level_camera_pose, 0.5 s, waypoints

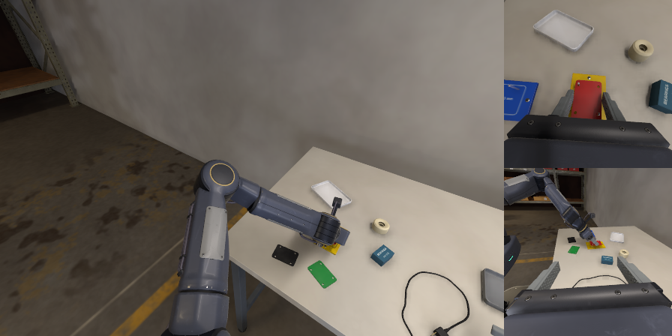R 498 501 210, -63 31 71, 71 -13 69, 110. L 280 681 535, 39 75 54, 81 0 -59, 54. Camera 716, 0 60 80, 100 0 0
R625625303437531571571487569110 L570670384539575554581500441054

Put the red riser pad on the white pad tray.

R625625302437531571571487569110 L572659391541575552578500438044
